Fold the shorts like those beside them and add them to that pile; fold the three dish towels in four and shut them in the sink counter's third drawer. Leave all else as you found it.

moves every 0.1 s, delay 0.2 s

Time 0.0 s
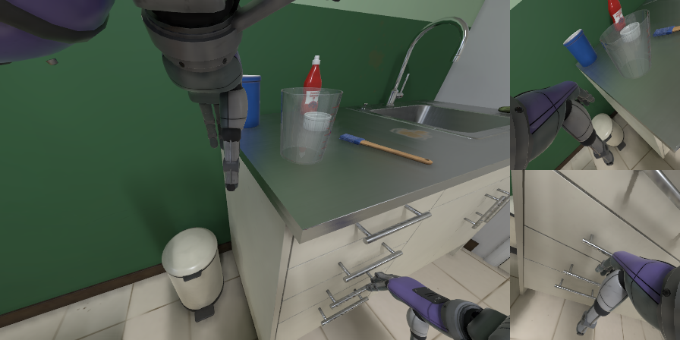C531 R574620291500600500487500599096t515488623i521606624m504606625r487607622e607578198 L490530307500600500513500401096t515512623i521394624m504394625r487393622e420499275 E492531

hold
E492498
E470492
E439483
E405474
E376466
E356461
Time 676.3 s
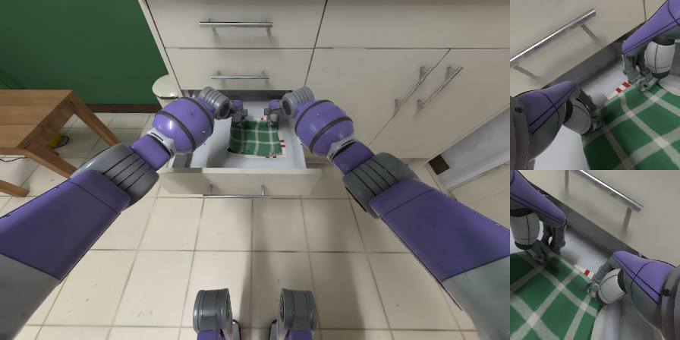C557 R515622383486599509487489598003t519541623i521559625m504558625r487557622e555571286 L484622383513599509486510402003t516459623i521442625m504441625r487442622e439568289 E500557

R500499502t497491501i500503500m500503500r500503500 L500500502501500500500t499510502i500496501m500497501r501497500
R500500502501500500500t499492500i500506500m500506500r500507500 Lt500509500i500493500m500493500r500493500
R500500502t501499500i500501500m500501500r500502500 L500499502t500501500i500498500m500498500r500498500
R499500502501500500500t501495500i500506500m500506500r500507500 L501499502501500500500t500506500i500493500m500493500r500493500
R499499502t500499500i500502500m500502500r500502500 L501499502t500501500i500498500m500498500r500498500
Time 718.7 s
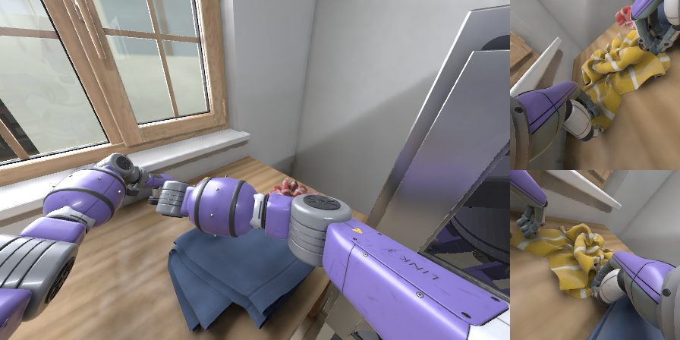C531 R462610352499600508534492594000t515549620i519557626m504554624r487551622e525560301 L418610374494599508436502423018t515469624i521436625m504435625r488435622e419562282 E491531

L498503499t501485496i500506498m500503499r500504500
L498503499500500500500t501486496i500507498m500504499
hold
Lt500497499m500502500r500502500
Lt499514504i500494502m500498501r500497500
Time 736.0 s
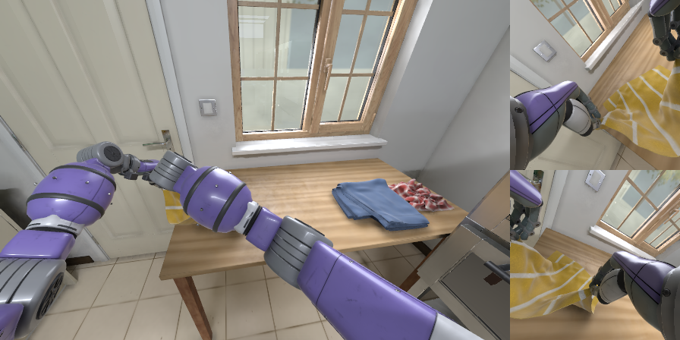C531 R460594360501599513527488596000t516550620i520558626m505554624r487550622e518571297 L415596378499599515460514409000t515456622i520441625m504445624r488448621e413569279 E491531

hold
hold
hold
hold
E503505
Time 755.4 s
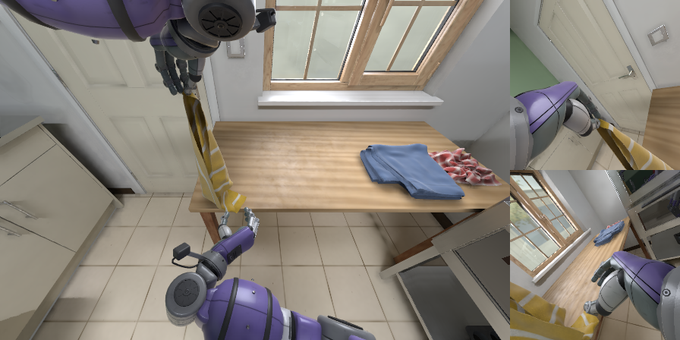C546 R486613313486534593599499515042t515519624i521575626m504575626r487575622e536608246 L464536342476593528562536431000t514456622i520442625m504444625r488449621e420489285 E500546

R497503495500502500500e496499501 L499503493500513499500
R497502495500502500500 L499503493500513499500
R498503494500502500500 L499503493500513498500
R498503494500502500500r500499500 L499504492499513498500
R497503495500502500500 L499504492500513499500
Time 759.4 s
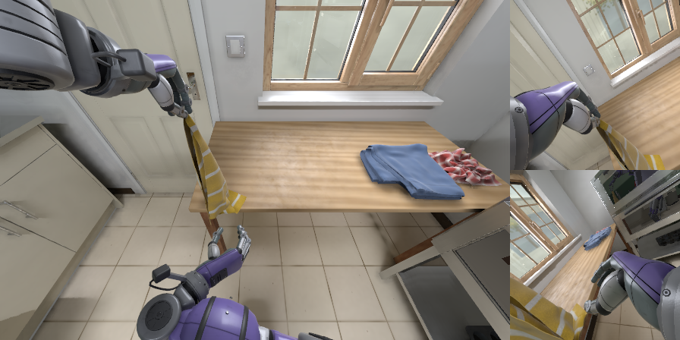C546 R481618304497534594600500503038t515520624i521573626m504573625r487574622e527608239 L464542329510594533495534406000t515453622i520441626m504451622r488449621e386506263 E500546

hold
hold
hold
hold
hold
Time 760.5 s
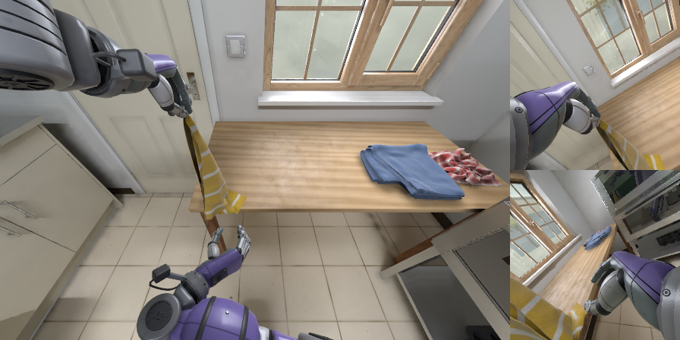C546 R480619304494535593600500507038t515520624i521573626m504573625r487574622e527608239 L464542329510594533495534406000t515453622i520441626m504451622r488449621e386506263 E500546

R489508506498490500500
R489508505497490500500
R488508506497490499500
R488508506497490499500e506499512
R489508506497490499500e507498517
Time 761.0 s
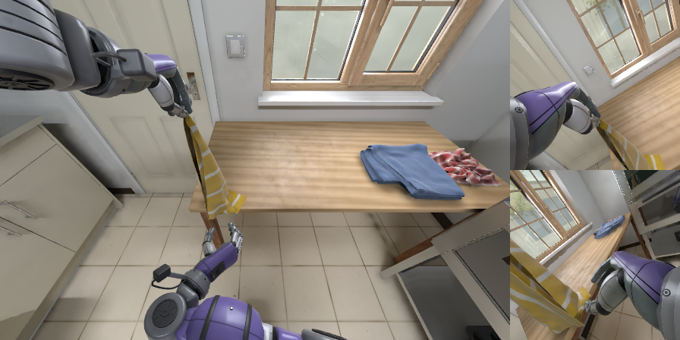C546 R473623307478540589597499524038t515520624i521573626m504573625r487574622e529608241 L464542329510594533495534406000t515453622i520441626m504451622r488449621e386506263 E500546

R489508506497491500500t500499500i500501500m500501500e506498514
R489508506497491500500
R489508506497490499500
R488508506497490499500
R488508506498491499500
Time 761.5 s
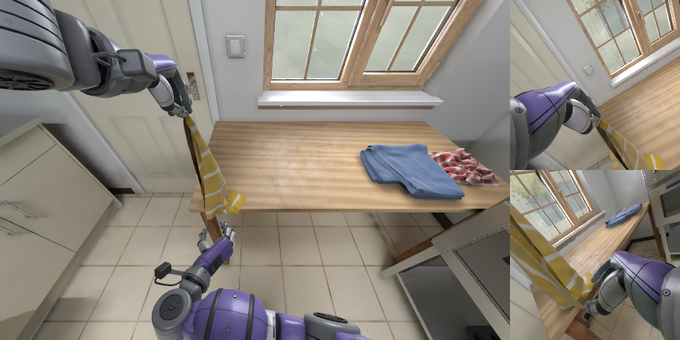C546 R466628310464544582592500540040t515519624i521574626m504574626r487574622e532607247 L464542329510594533495534406000t515453622i520441626m504451622r488449621e386506263 E500546

R491508508499495500500
R493507510499498500500
R494506511e494496510
R494506511e494495512
R494507511e494495512
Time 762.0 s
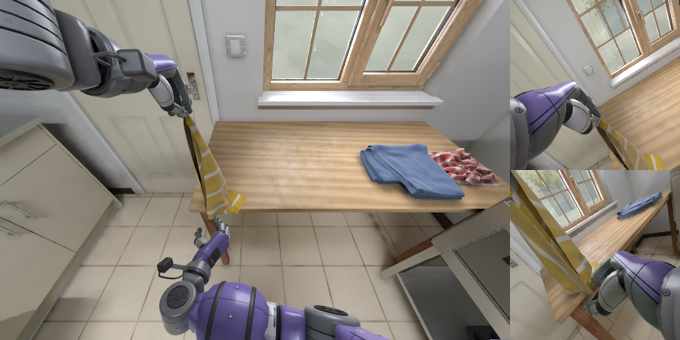C546 R461632315456547577587500549040t515519624i521574626m504574626r487574622e531606250 L464542329510594533495534406000t515453622i520441626m504451622r488449621e386506263 E500546

R494506511e493494511
R495506511
R495506510
R497504506
R499501502
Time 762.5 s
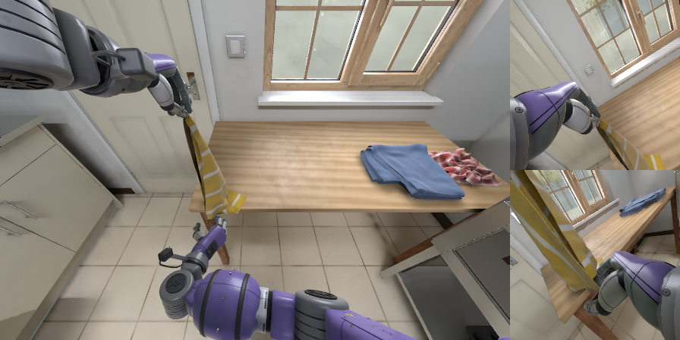C546 R458636321456547577587500549040t515519624i521574626m504574626r487574622e527603255 L464542329510594533495534406000t515453622i520441626m504451622r488449621e386506263 E500546

hold
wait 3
Rt500503500i500496500m500497500r500496500
Rt500505500i500494500m500495500r500494500
Rt500505500i500494500m500495500r500494500
Rt500505500i500494500m500494500r500494500
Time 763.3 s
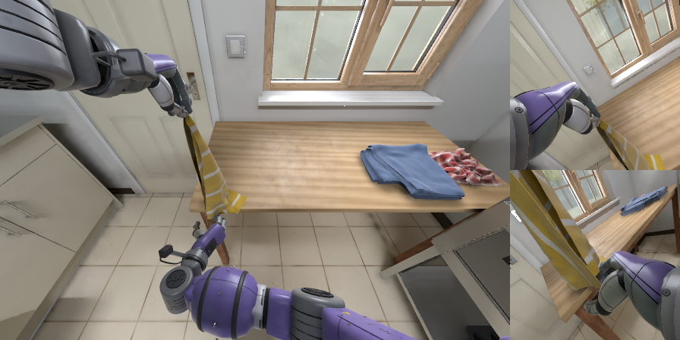C546 R457636321456547577587500549037t515521624i521572626m504573626r487572622e526603255 L464542329510594533495534406000t515453622i520441626m504451622r488449621e386506263 E500546

Rt500504500i500495500m500495500
Rt500504500m500496500
Rt500503499i500497499m500499499
Rt501509498i500495498m500497499
Rt500504500i500498500m500497500r500497500
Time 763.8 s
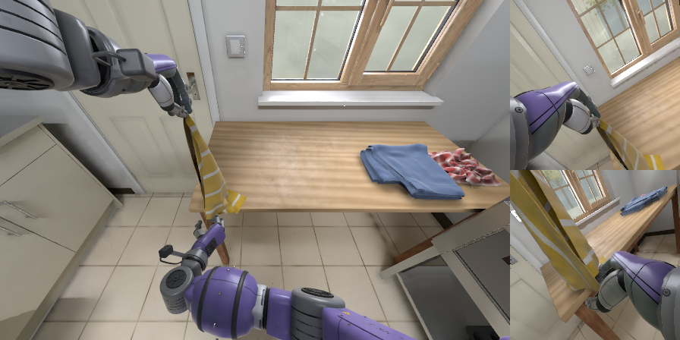C546 R457636321456547577587500549022t515527624i521564626m504565626r487565622e526603255 L464542329510594533495534406000t515453622i520441626m504451622r488449621e386506263 E500546

Ri500497501m500496501r500494500
Rt499501501i500498501m500496500r500494500
Rt500503500i500495500m500495500r500494499
Rt500504500i500494500m500495500r500494499
Rt500504500i500494500m500495500r500494500
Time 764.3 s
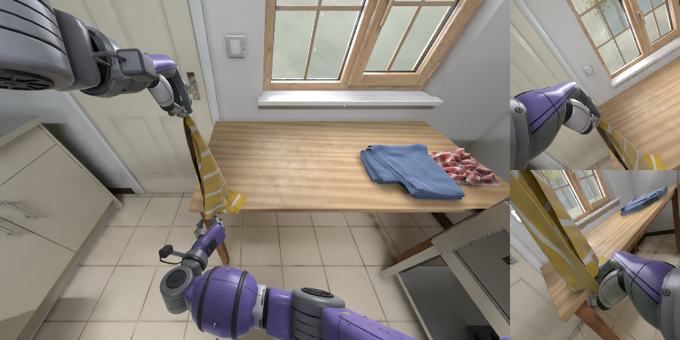C546 R457636321456547577587500549011t515533624i521559626m504559625r487558622e526603255 L464542329510594533495534406000t515453622i520441626m504451622r488449621e386506263 E500546

Rt500504500i500494500m500495500r500495500
Rt500504500i500494499m500495500r500495500
Rt500504500i500494499m500495500r500495500
Rt500505500i500495499m500494500r500495500
Rt500506500
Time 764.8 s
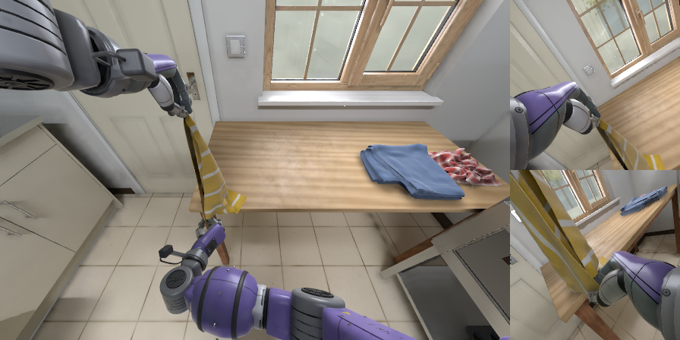C546 R457636321456547577587500549000t515538625i522552626m504551626r487550622e526603255 L464542329510594533495534406000t515453622i520441626m504451622r488449621e386506263 E500546

Rt500508499i499495498
Rt501511497i499493498m500498499
Rt502522491i498486494m501494497
Rt504532485i497480491m501491495
Rt504533484i496479490
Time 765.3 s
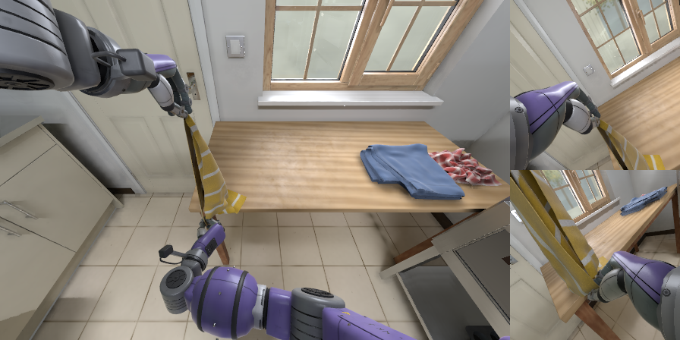C546 R457636321456547577587500549000t514539626i522551626m504547626r487547622e526603255 L464542329510594533495534406000t515453622i520441626m504451622r488449621e386506263 E500546

Rt505530485
hold
hold
Rt505528486
hold
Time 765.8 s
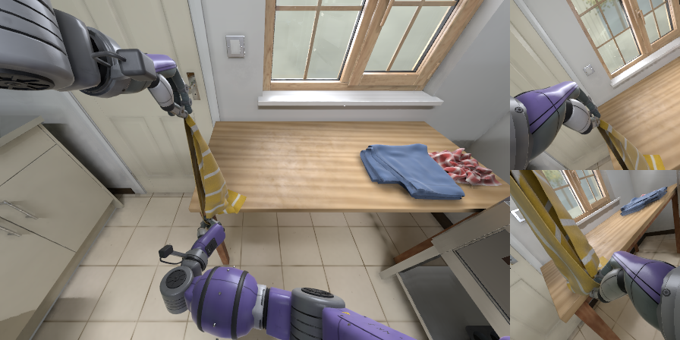C546 R457636321456547577587500549000t513544624i523550625m503546625r487547622e526603255 L464542329510594533495534406000t515453622i520441626m504451622r488449621e386506263 E500546

hold
hold
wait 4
R512492500500496498500 L498498501500498501500
R523484501499491496500 L496495501500496502500
R530480502499489495500e548503512 L497493502500494502500
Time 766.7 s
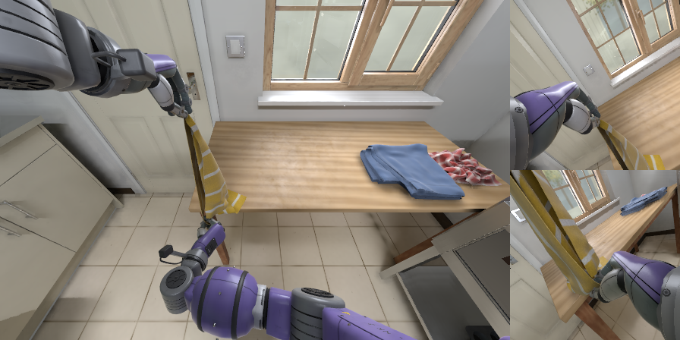C546 R459635321455548576586499551000t513544624i523550625m503546625r487547622e529604255 L463542330510594533496534406000t515453622i520441626m504451622r488449621e387505263 E500546

R529480501499490495500e545499512 L497494502500494502500e505497506
R528480501499490494500e544496511 L496495502500494502500e504499507
R527480501499490494500e543494510 L495495502500494502500e504499506
R528480501499490494500 L496494502500494502500
R529480501498490495500 L496494502500494502500
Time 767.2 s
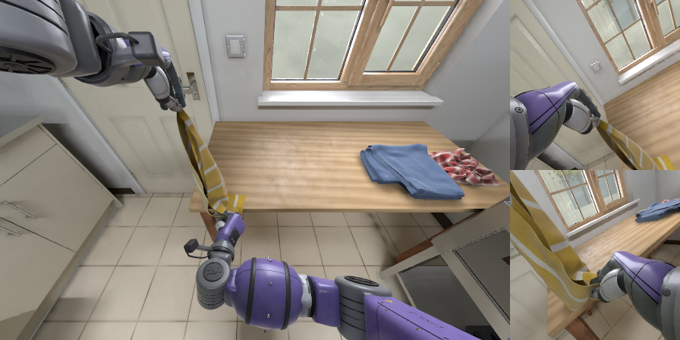C546 R474624321447554565574493567000t513545624i523550626m503546625r487547622e553603261 L461539331503594534505534406000t515453622i520441626m504451622r488449621e389504266 E500546

R528480502499490495500 L496494501500494502500
R528480502499490494500e541482509 L495494501500494502500
R528481501499490494500e541479509 L496494502500494502500
R528480502498490495500e540477507 L496494503499494502500
R527478505498491494500e535476508 L495497503499495501500
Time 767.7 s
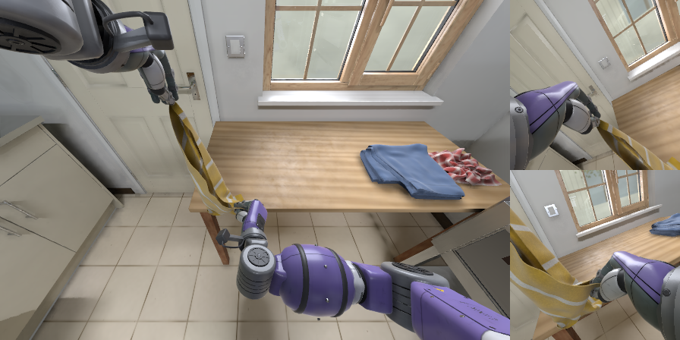C546 R489614321442562553559487579000t513545623i523550626m503546625r487547622e575595265 L458536331496594534514534407000t514453622i520441626m504451622r488449621e392500267 E500546

R524475508498493492500e529475511 L494498502500495501500
R523474510498494491500e525473511 L492499503500495500500
R524473510498493491500e525471510 L493499503500495500500
R524473510498493492500e525470508 L493499503500495500500
R524473510497494492500 L494499503500495500500
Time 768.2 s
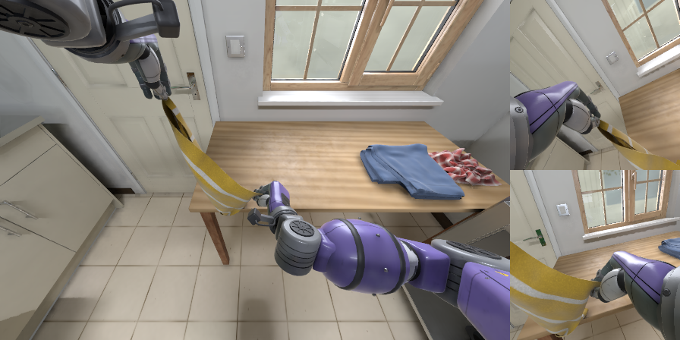C546 R502602325445572543546483587000t513546623i523550626m502546625r487547622e591582270 L455535333492594532522533408000t514453622i520441626m504451622r488449621e393499268 E500546

R524473511498494492500 L494498503501495500500
R524474511498494491500 L493499503500496501500
R523474510498494492500 L493499503500496501500
R524473510498494492500 L493499503500495500500
R524474509497494492500e518466498 L494499503500495500500
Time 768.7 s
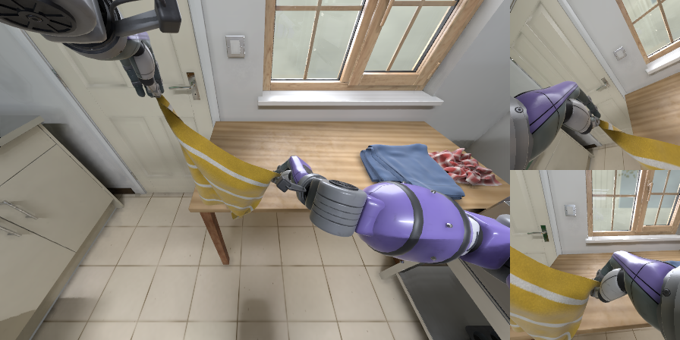C546 R515588330452581534533481593000t513546623i523550626m502547625r487547622e603565271 L451534334489594532530534411000t514453622i520441626m504451622r488449621e393499268 E500546

R523473509498494491500 L494500503500495500500
R516473507499495491500 L494503502500495499500
R509473503500496492500 L494507500500496498500
R506473502501497492500 L494509500500496498500
R505473501501497492500 L495509500500496498500
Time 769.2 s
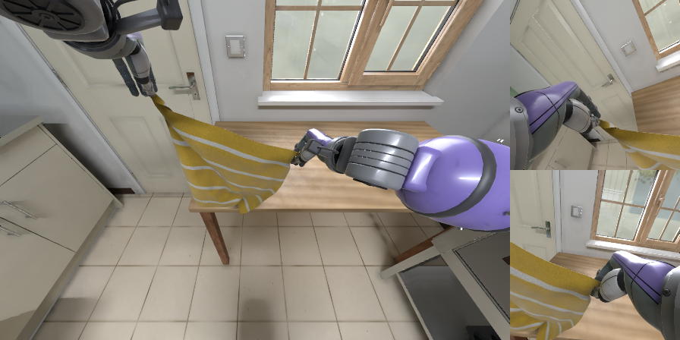C546 R525574333462588528520479596000t513547623i523550626m502547625r487547622e609551271 L448535335488594531538533414000t514453622i520441626m504451622r488449621e393499269 E500546

R505474501501497492500 L496509500501495498500
R506473501501498492500 L495509500501495498500
R506473501501498492500e498481507 L495508500500496498500
R505472501501497492500 L495509500500496498500
R505473501501497492500 L495509500500496498500
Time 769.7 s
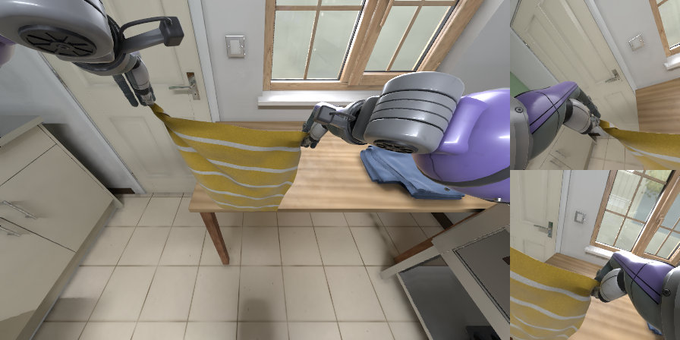C546 R528560334474592528513474596000t513547623i523550626m502547625r487547622e608543275 L445540335489595531546532417000t514453621i520441626m504451622r488449621e393501270 E500546

R505473502501497492500 L495509500500495498500
R505473502501497492500 L495509500500495499500e500500501
R505476501501498493500 L495508500500496499500
R503484500501499495500 L497505500
R501495500 L498503499500499499500
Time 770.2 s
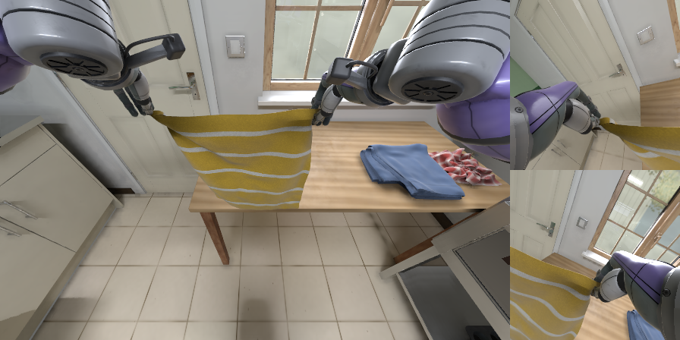C546 R531546335486595529504471596000t513547623i523550626m502547625r487547622e606535278 L443544336489595530553531421000t514453621i520441626m504451622r488449621e392503270 E500546

hold
R501500500 L500499500
hold
hold
hold
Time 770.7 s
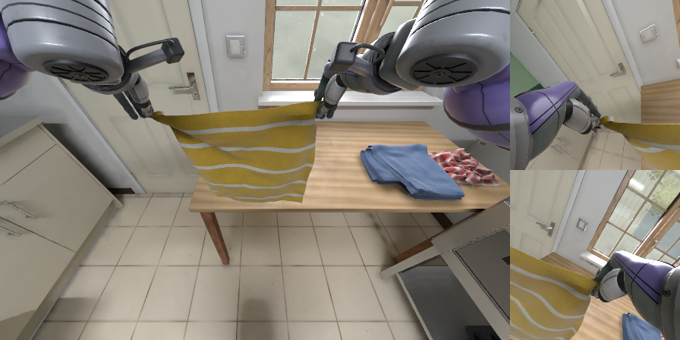C546 R532545334488595529503471596000t513547623i523550626m502547625r487547622e606534279 L443545336490595530554530422000t514453621i520441626m504451622r488449621e392503270 E500546

hold
hold
hold
hold
hold
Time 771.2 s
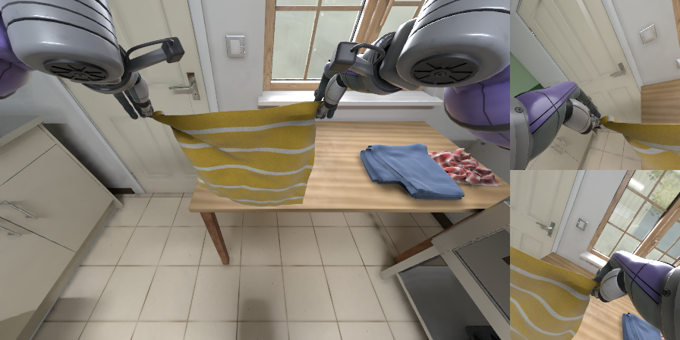C546 R532545334488595529503471596000t513547623i523550626m502547625r487547622e606534279 L443545336490595530554530422000t514453621i520441626m504451622r488449621e392503270 E500546

hold
hold
hold
hold
hold
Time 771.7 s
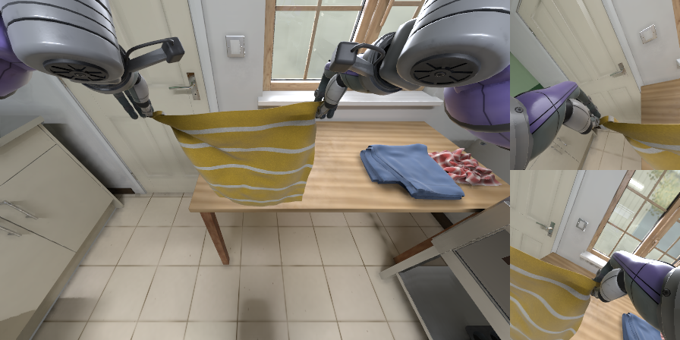C546 R532545334488595529503471596000t513547623i523550626m502547625r487547622e606534279 L443545336490595530554530422000t514453621i520441626m504451622r488449621e392503270 E500546

hold
hold
hold
hold
hold
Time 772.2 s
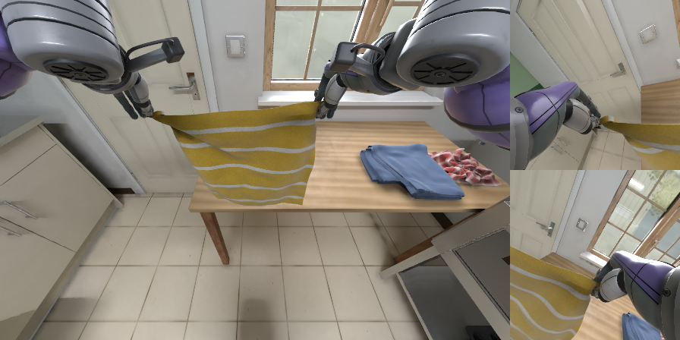C546 R532545334488595529503471596000t513547623i523550626m502547625r487547622e606534279 L443545336490595530554530422000t514453621i520441626m504451622r488449621e392503270 E500546

hold
hold
hold
hold
hold
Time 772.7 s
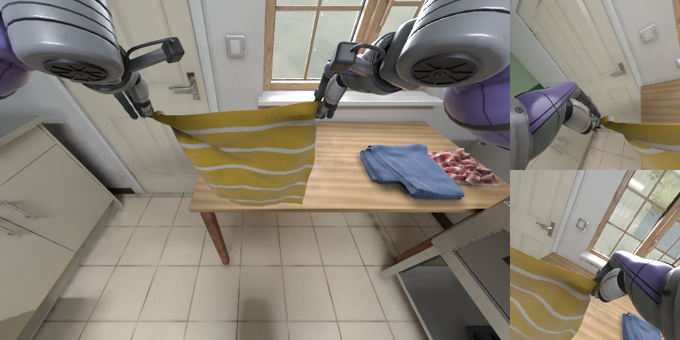C546 R532545334488595529503471596000t513547623i523550626m502547625r487547622e606534279 L443545336490595530554530422000t514453621i520441626m504451622r488449621e392503270 E500546

hold
hold
hold
hold
hold
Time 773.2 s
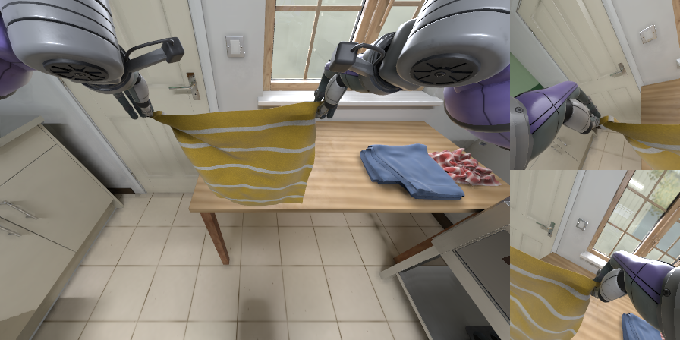C546 R532545334488595529503471596000t513547623i523550626m502547625r487547622e606534279 L443545336490595530554530422000t514453621i520441626m504451622r488449621e392503270 E500546

hold
hold
hold
hold
hold
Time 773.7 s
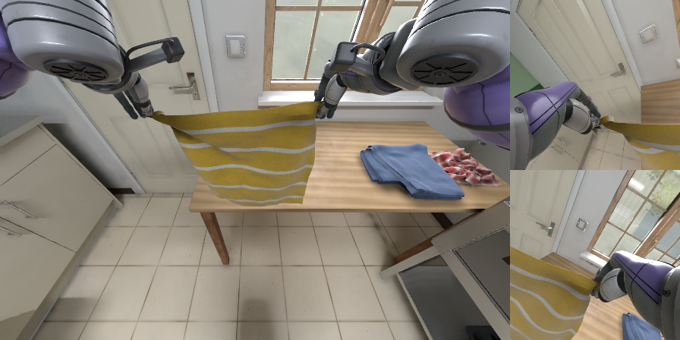C546 R532545334488595529503471596000t513547623i523550626m502547625r487547622e606534279 L443545336490595530554530422000t514453621i520441626m504451622r488449621e392503270 E500546

R496503497499500498500 L496503497499496500500
R493507494498501496500 L493507494498493501500
R491508493498501495500 L492509492497492501500
R491508492497501495500 L493509492497492500500
R491508492497501495500 L493509491497491500500
R491508492497502495500 L493509491498491500500
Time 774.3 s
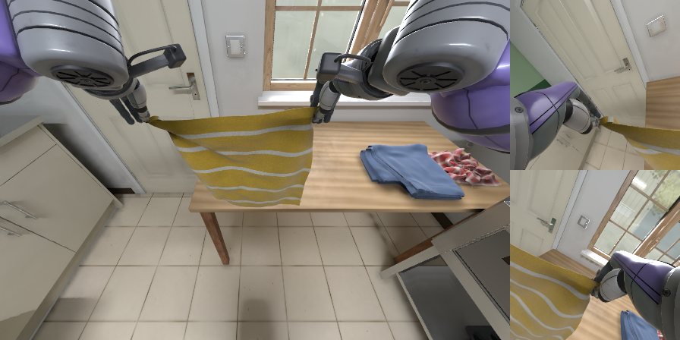C546 R529548331494596526502474597000t513547623i523550626m502547625r487547622e602533283 L440548332486596525563528427000t514453621i520441626m504450623r488449621e393504271 E500546

R491509492497502495500 L492509492498491501500
R491509492498501495500 L492508492497492501500
R491509492498501495500e488495510 L493508492497492500500
R491508492497501495500e488490509 L493509492497491500500e502498501
R491508492497501495500e487489509 L492509492497491500500e504494500
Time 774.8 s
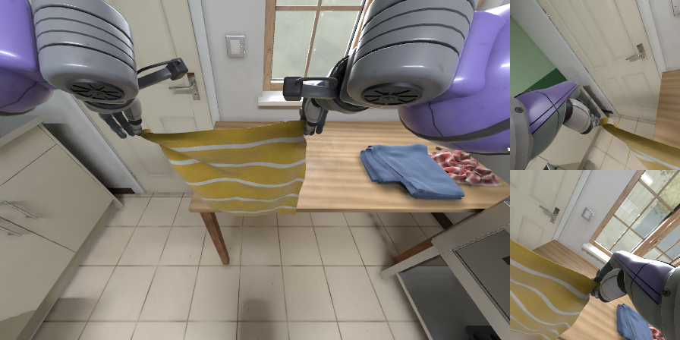C546 R525552328503597522503478597000t513547623i523550626m502547625r487547622e595532289 L436552328483597519572526436000t514452621i520442625m504450623r488449621e394505273 E500546

R491509493497501496500e487491508 L492509492498491500500e504492500
R492514494498501496500e490493506 L493514495497491500500e505499503
R492519497499500497500e492493505 L494519499495490500500e506503510
R493523499499500497500e493494504 L494523501494489499500e506507511
R493521500499500497500e492493504 L494521501495489499500e508502508
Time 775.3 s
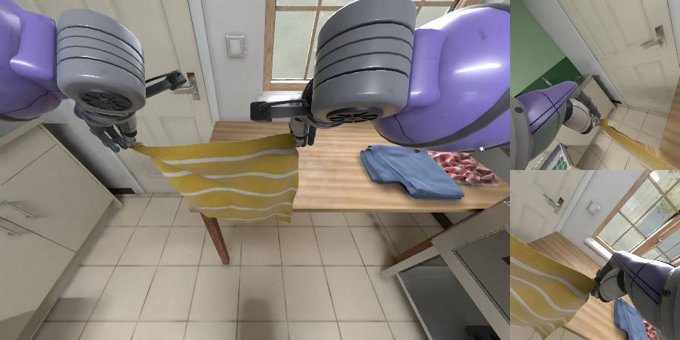C546 R521558324511598518503481598000t513547623i523550626m502547625r487547622e589528293 L432559324480597511582522447000t514452621i520442625m504450623r488449621e396504275 E500546

R493521499499500497500e491493505 L493522500495489499500e509499508
R493522499499499497500e490494505 L493522500495489499500e507502509
R493522499500499497500e489500506 L493521500495489499500
R493522500500500497500e488506507 L493522500495489499500
R493523499499500496500 L493523500495489499500
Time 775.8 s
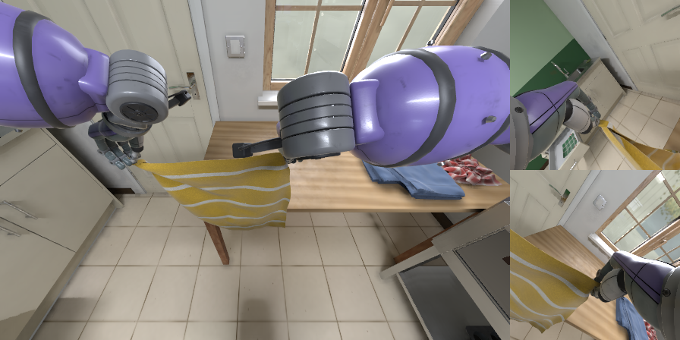C546 R517570324516597517501483598000t513547623i523550626m502547625r487547622e584525296 L428570324481598497592516463000t514452621i520442625m504450623r488449621e399505280 E500546

R493521499499500497500 L493522501496489499500
R493523499499499497500 L493522500496488499500
R493522499500499497500 L493521500495489499500
R493522499500500497500 L493522500495489499500
R493522499499500497500 L493523500495489499500
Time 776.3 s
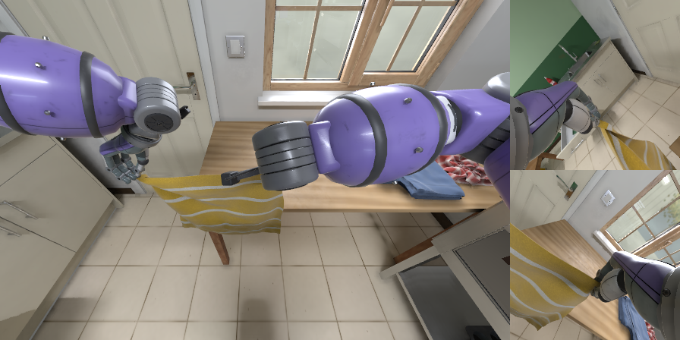C546 R514582323522596516500484599000t513547623i523550626m502547626r487547622e577531299 L425582323485598485598512482000t514452621i520442625m504450623r488449621e401512285 E500546

R493522499499500497500e486509505 L493522500496489499500
R494520501500500497500 L494520502496490499500e505511507
R496515507 L496515508e508507508
R498509514 L498508515499498500500e509505508
R500505518 L500505518e511504509
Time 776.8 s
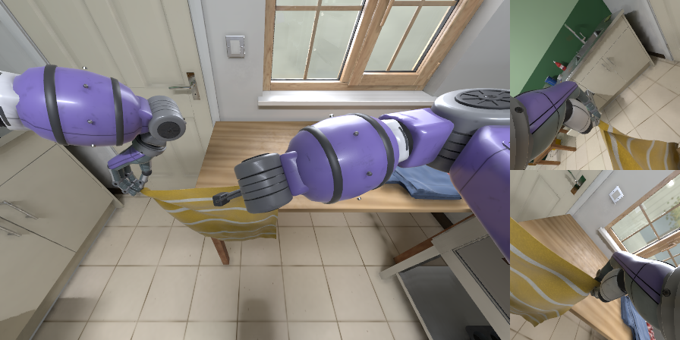C546 R510593323527595515499484599000t513547623i523550626m502547626r487547622e571536302 L422593324491596475600510500000t514452621i520442625m504450623r488449621e404518289 E500546

R500505519501500500500 L500505519
R500504519 L499505518
R500505518 L499505518
R500505518501499500500 L500504519
R500505519 L501505519
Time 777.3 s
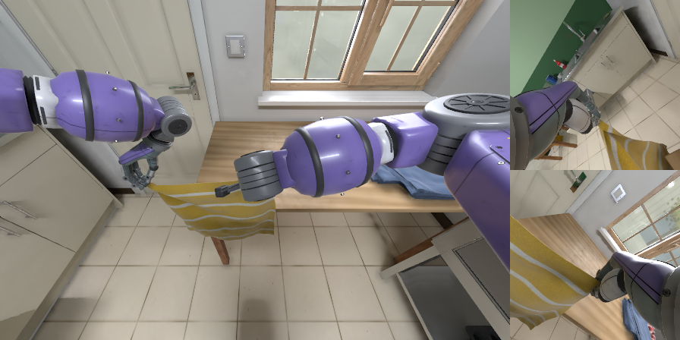C546 R510596333528595516499484599000t513547623i523550626m502547626r487547622e571537302 L421596333491596474600510501000t514452621i520442625m504450623r488449621e410521293 E500546

R500505519501500500500 L500505519
R500505518 L500505519
R500505518501500500500 L499505519
R500504518 L500505517
R500502511501500501500 L500503511
